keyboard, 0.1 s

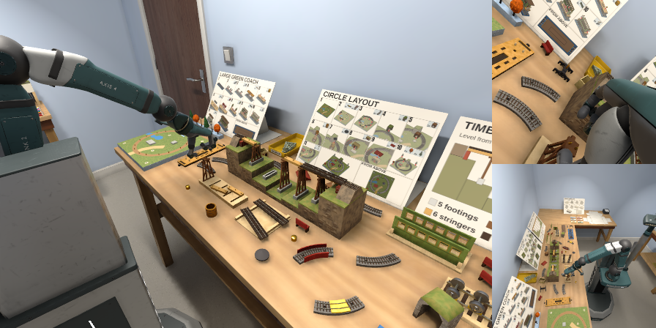R -182 452 848, 0 100 0, 76 0 65, 31, tips 16 15 107, 16 79 107, 6 44 74. Base. Camera 562, -3 51 86, 100 7 0

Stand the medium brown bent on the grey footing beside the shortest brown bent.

B -5 0 0.0
